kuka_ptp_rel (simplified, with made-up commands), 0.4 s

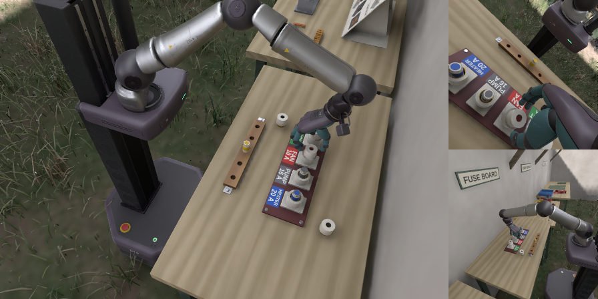R joints -23 59 -38 58 27 96 167, 601 43 78, 21 1 -98, -97 -8 -21, 51, tips 15 14 124, 24 80 125, 6 79 126, -10 41 66, -22 39 59. Torso joints 656. Base. Camera 583 -614 848, -22 57 -79, 93 37 0

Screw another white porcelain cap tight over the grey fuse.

PTP_REL {A1 -8.53, A2 -7.29, A3 2.02, A4 11.74, A5 -14.73, A6 -11.93, A7 -27.71}
GRIP(52.4)
